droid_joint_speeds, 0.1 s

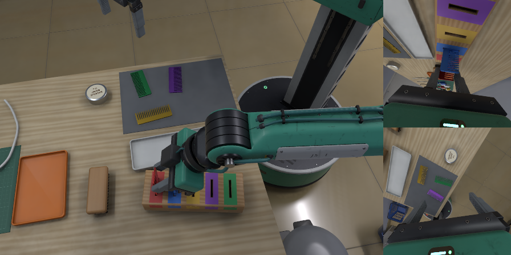R joints 103 50 -91 94 -81 98 -136, 614 -306 216, 0 0 -100, 0 -100 0, 110. L joints 89 17 -94 65 91 -48 -2, 808 -7 101, 40 -45 -80, 76 65 1, 37. Torso joints 629. Camera 938 212 694, -38 -36 -85, -67 74 -2

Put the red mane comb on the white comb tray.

[0.00, 0.00, 0.00, 0.00, 0.00, 0.00, 0.00, 0.00, 0.14, 0.01, 0.11, 0.00, 0.06, -0.19, -0.01, 0.75, 0.000]
